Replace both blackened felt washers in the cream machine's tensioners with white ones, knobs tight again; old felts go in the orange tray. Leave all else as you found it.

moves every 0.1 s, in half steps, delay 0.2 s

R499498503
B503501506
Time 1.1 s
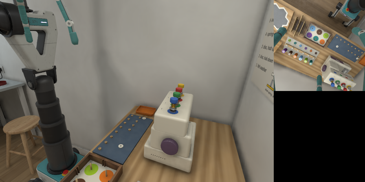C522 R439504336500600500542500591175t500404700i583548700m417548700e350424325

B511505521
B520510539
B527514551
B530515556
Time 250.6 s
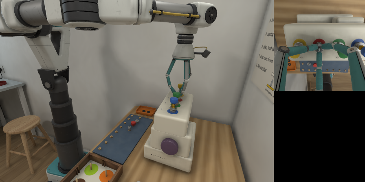C522 R544560396500600500419500441012t500489699i511506700m489506700e465485353

Rt500493501i504503500m496503500
Rt500493501i505504500m495504500
R499498503i506504501m495503501
Ri503501500
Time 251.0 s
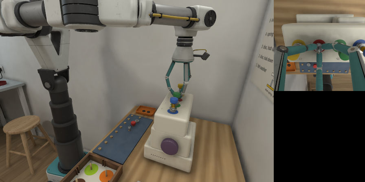C522 R544562396500600500419500441018t500484699i513507699m487508699e465486353

Ri501500500
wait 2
R497482503
R497466503
R499446503
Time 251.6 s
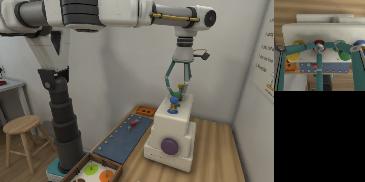C522 R544562396500600500419500441025t500481699i517510699m484510699e465486353

R497440503
R491440505e496464499
R478446510e493466492
R449462523498498501500e485478476
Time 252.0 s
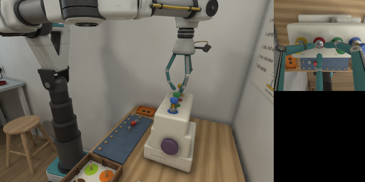C522 R544553396500600500419500441025t500481699i517510699m484510699e465482353

R420482538e477490461
R402512551500496500500
R399536561500496500500
R411566565500496500500
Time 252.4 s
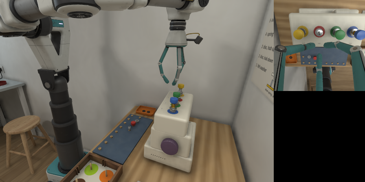C522 R536548399500600500420500440025t500481699i517510699m484510699e463477349

R426586565501496502500
R441600564501496502500
R448604562501496502500
R450608561501496502500
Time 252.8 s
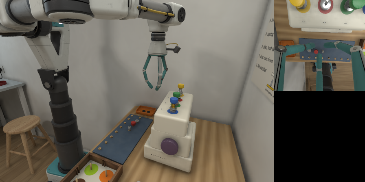C522 R519560411501600500422500438025t500481699i517510699m484510699e460481344

R450608561500496500500
R451608563500496500500
R451608563500496500500
R452606562502496499500
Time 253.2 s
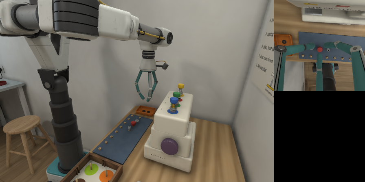C522 R512577420500600500423500436025t500481699i517510699m484510699e463491348

R454608560
R459604551e509554535
R466598540500498500500
R479574525
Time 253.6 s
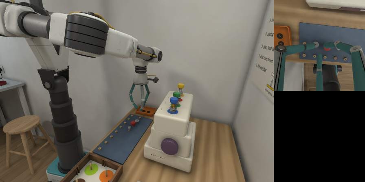C522 R503596431500600500424500434025t500481699i517510699m484510699e465502354

R488550513
R496524506
hold
hold
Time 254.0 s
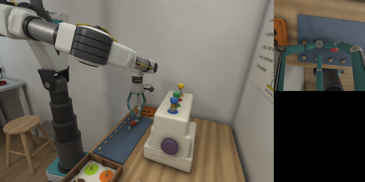C522 R499611436500600500425500434025t500481699i517510699m484510699e466509359

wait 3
R499514503
R501530502
R499536503
R499530503
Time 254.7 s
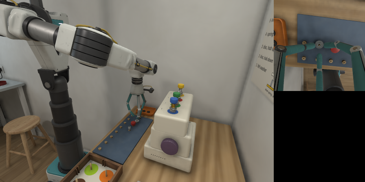C522 R499613436500600500425500434025t500481699i517510699m484510699e466510360

R499518503
hold
hold
Rt500503500i498499500m502499500
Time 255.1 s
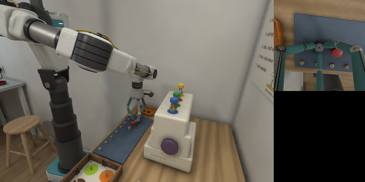C522 R499619436500600500425500434025t500481699i517510699m484510699e465514361

Rt500508500i493496500m507496500
Rt500502499i497499499m502499499
Rt500505498i492495497m508496497
Rt500508498i490494497m510494497
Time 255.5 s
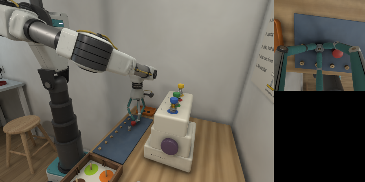C522 R499619436500600500425500434019t500485699i515508700m486508699e465514361

Rt500508498i490494497m510494497
hold
hold
hold
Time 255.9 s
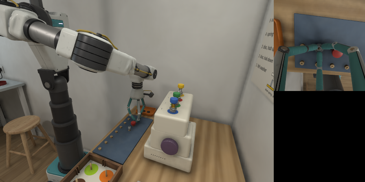C522 R499619436500600500425500434012t500488699i511506699m489507699e465514361

R499472503t500508498i488493496m512493496
R498444501t500512496i483490493m517490493
R503420497t500513495i482490492m518489492
R505414492
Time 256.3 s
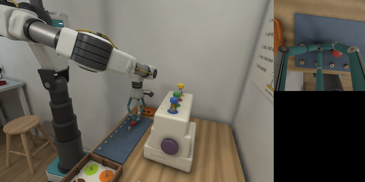C522 R499618436500600500425500434012t500488698i511506699m489507699e466513361

R519406476
R531400463500502500500
R539394449
R542394446
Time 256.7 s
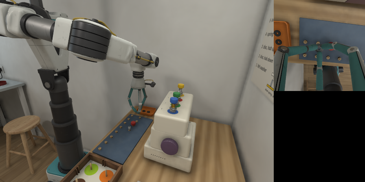C522 R500604435500600500425500434012t500488698i511506699m489507699e466505357

R544394446498504501500
R543394448
R542394446498504501500
R542394446500504500500
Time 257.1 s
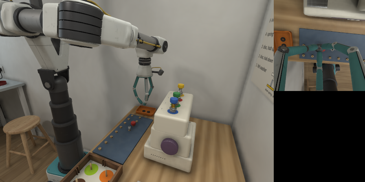C522 R508585425500600500424501435012t500488698i511506699m489507699e464495350

R544396446500504500500
R545396447500504500500
R550400445500504500500
R558408444498504501500
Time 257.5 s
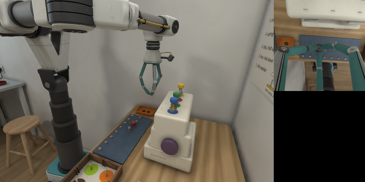C522 R516567415500600500422500437012t500488698i511506699m489507699e461486345

R576428445498504501500
R589450446498504501500
R595474452499504498500
R587492459499504498500
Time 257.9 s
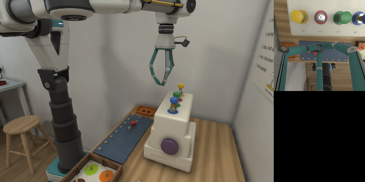C522 R529550403499600500421500439012t500488698i511506699m489507699e461479345

R561514475
R534530488
R512530498
R502520499
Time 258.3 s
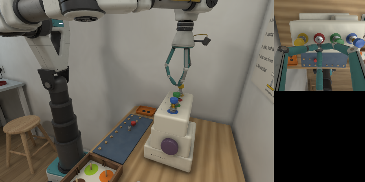C522 R543549396499600500419500441012t500488698i511506699m489507699e465479353

hold
hold
hold
hold
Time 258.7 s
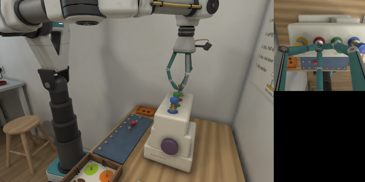C522 R544553396500600500419500441012t500488698i511506699m489507699e465481353

R497500503
R497504503
R497508503
R498508501
hold
R497500503
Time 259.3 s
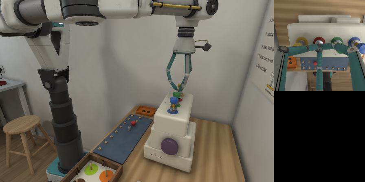C522 R544554396500600500419500441012t500488698i511506699m489507699e465482353

R497498503
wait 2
R499512503
R499526503
R497534503
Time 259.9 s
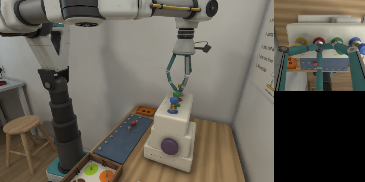C522 R544555396500600500419500441012t500488698i511506699m489507699e465482353

R497530503
R497518503t500508498i487493495m513492495
Rt500499499i497499498m503498498
Rt500493501i504503500m496502500
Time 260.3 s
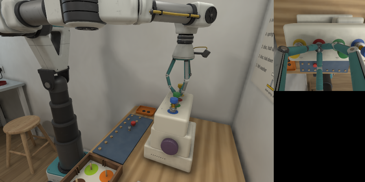C522 R544560396500600500419500441012t500488698i511506699m489507699e465485353

Rt500493501i506504500m495503500
Ri506504501m494504501
Ri503501501m497502501
hold
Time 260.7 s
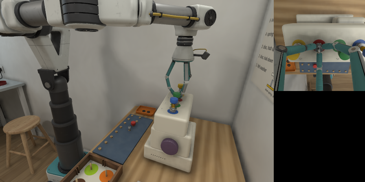C522 R544561396500600500419500441020t500483699i514508699m486508699e465486353

hold
R499484503i499500500m501499500
R499468503
R499450503e501472502
R495442504
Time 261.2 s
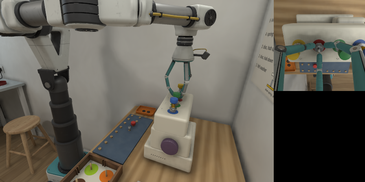C522 R544561396500600500419500441026t500481699i517509700m483510700e465485353

R489442506
R479446512i499499500m501499500
R453464522500502500500m501500500
R423482535500504500500m500501500
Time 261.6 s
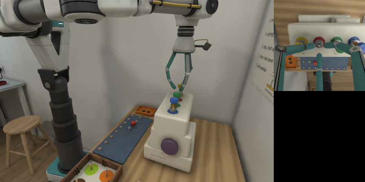C522 R543552396500600500419500441025t500481699i516510700m484509699e465480353

R401510543m499500500
R393532546500504500500m499500500
R400560541
R411582535501504502500
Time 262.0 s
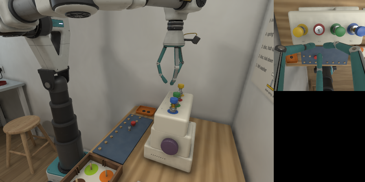C522 R532548401501600500419501442024t500481699i515509700m484509699e461478347

R421598529501504502500
R427604527501506502500
R430606524
R430606524501504502500e491544488
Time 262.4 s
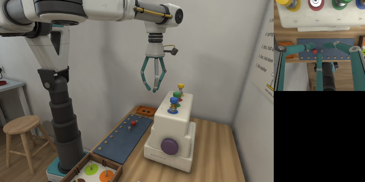C522 R516561407501600500417501444024t500481699i515509700m484509699e458483340

R432606523500504500500e493544492
R432606523500504500500
R430608524500504500500
R432606523
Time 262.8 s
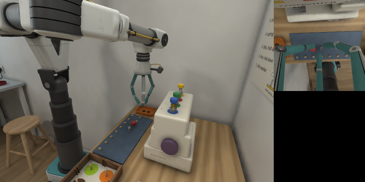C522 R504581411500600500416500446024t500481699i515509700m484509699e456491338

R441604519
R455596517
R472574510
R485548506
